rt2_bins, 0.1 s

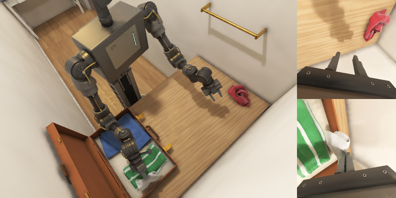R 598 -425 962, 60 -28 -75, 77 -4 64, 2. L 639 240 962, 55 11 -83, 44 80 40, 40. Base. Camera 749 -359 1927, -41 28 -87, 74 66 -14

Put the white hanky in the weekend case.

0 126 122 124 128 128 123 249 128 128 128 128 128 128 162 128 128 128
